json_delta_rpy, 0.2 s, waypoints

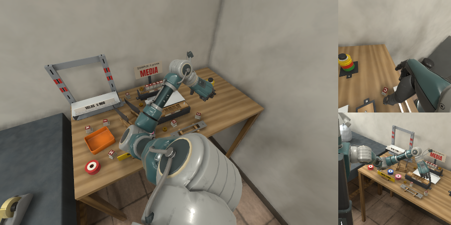R 95 -657 989, 3 -37 -93, -100 -7 -1, 60, tips 15 -4 124, 16 97 125, 6 44 74, -10 40 66, -21 39 60. Base. Head -72 47. Camera 77 -81 1446, 22 -65 -73, -95 -32 0

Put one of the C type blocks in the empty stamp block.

{"arm": {"position": {"x": -2.3, "y": 5.8, "z": -34.6}, "rotation": {"roll": 0.1, "pitch": 0.0, "yaw": 0.0}, "grip": 0.45, "thumb": {"thumb_x": 0.0, "thumb_y": 12.2, "thumb_z": -0.1}, "index": {"index_x": 0.0, "index_y": -12.7, "index_z": 0.0}, "middle": {"middle_x": 0.0, "middle_y": -0.2, "middle_z": 0.5}, "ring": {"ring_x": -0.1, "ring_y": 0.0, "ring_z": -0.1}, "little": {"little_x": 0.4, "little_y": 0.1, "little_z": -0.5}}, "head": {"pan": 0.1, "tilt": 0.0}}
